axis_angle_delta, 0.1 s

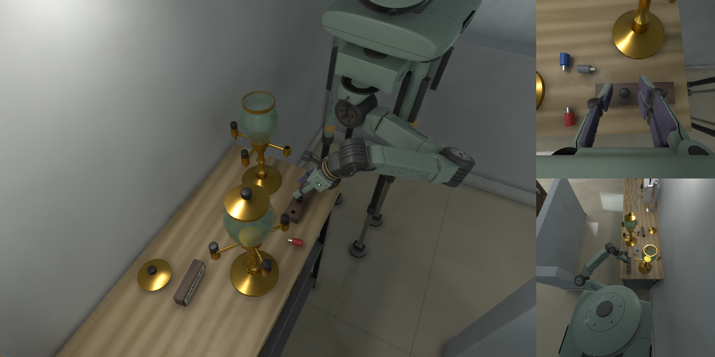R 580 12 96, 6 -53 -85, -99 -11 0, 41. Base. Camera 1170 336 922, -52 -40 -76, -60 80 -1

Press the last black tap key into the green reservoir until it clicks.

position: 0.0 0.0 0.0; rotation: 1.00 0.09 -0.01 0.1
base: 0.0 0.0 0.0
